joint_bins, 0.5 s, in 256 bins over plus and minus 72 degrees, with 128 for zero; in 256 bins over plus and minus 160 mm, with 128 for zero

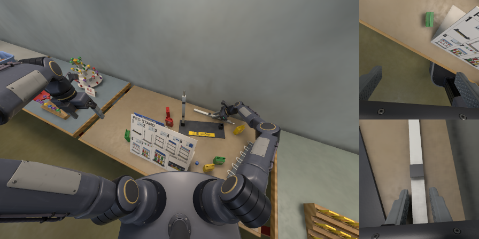R joints 40 86 45 40 -27 57 -90, 660 -291 23, 26 58 -77, 91 -41 0, 30. L joints 18 3 -2 93 -19 78 -17, 371 411 402, 0 0 -100, 0 -100 0, 110. Torso joints 567. Base. Head 0 54. Camera 46 0 831, 58 0 -81, 0 -100 0

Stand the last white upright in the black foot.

127 129 128 127 128 128 128 1 128 128 128 128 128 128 128 255 128 128 128 128 128 128
